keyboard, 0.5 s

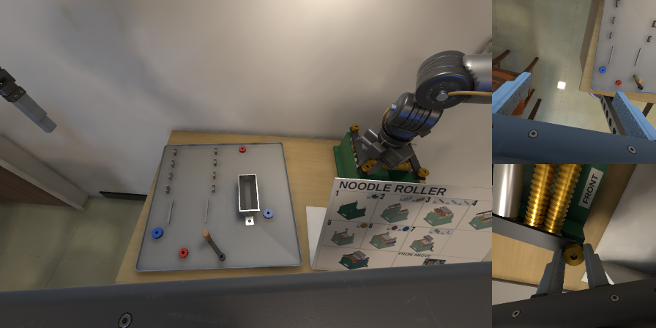R 362 517 340, 1 100 0, 46 -1 -89, 26. L -420 272 277, 0 100 0, 99 0 -12, 110. Base. Head -3 56. Camera 668, 0 83 56, 100 0 0

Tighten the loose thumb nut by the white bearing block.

R> e61 x14
